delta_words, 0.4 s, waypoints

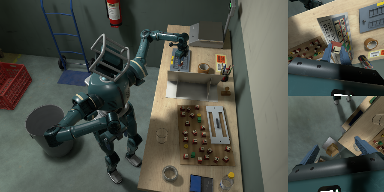R -181 1215 704, 0 100 0, 73 0 68, 110. L 238 1231 1369, 0 100 0, 62 0 78, 25. Base. Camera 1560, -2 76 65, 100 3 0

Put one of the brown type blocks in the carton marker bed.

R right 0 L right 15 down 87 away 140 cw 29 close 25 B500500500
